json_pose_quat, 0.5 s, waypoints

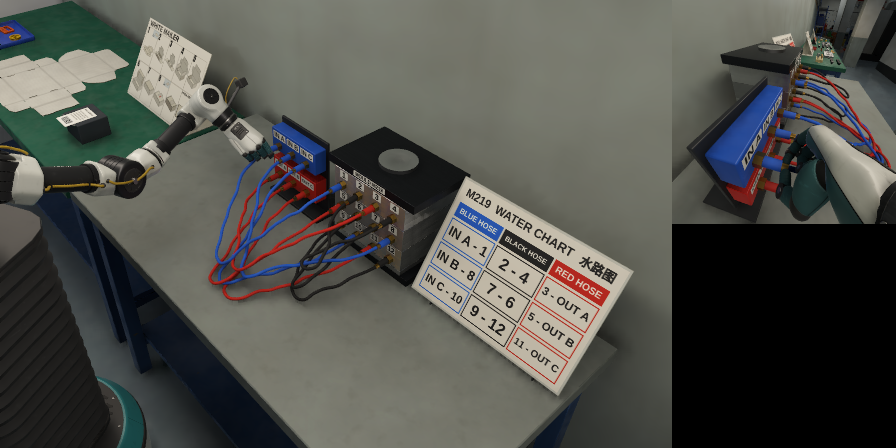R 620 -500 1014, 44 -26 -86, -51 -86 0, 0, tips 15 38 105, 18 57 110, 7 45 63, -10 43 56, -22 42 51. Base. Camera -731 -1210 2010, 72 27 -64, 36 -93 1
{"arm": {"position": [0.620, -0.500, 1.014], "rotation": [0.071, 0.929, -0.256, 0.257], "gripper": 0.000, "thumb": [0.015, 0.038, 0.105], "index": [0.018, 0.057, 0.110], "middle": [0.007, 0.045, 0.063], "ring": [-0.010, 0.043, 0.056], "little": [-0.022, 0.042, 0.051]}, "base": [0.000, 0.000, 0.000]}

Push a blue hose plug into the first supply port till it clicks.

{"arm": {"position": [0.605, -0.489, 1.044], "rotation": [0.070, 0.930, -0.252, 0.259], "gripper": 0.019, "thumb": [0.017, 0.024, 0.108], "index": [0.017, 0.071, 0.107], "middle": [0.007, 0.043, 0.074], "ring": [-0.010, 0.040, 0.063], "little": [-0.022, 0.040, 0.057]}}
